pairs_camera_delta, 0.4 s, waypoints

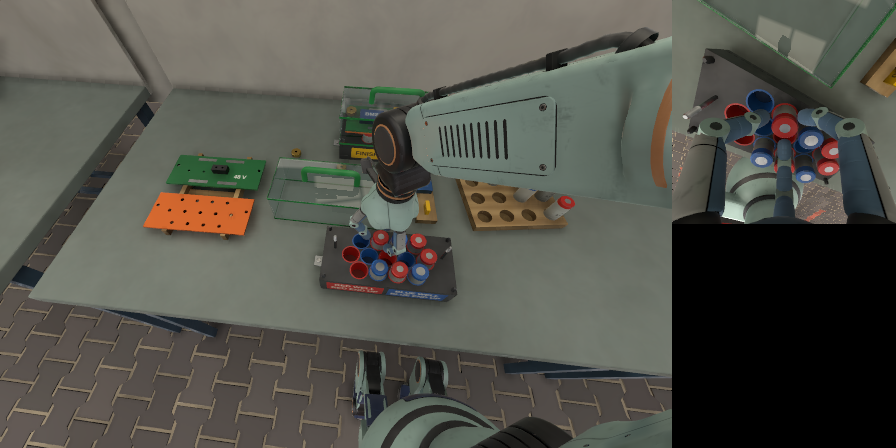R 90 23 539, 0 51 86, 99 10 -6, 38, tips 0 -27 147, 24 13 146, -23 14 146. Base. Camera 1417, 0 -51 -86

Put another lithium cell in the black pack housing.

position x=+52 y=-26 z=-22 grip=+6 thumb thumb_x=+0 thumb_y=-3 thumb_z=+0 index index_x=+3 index_y=+2 index_z=+0 middle middle_x=-3 middle_y=+2 middle_z=+0
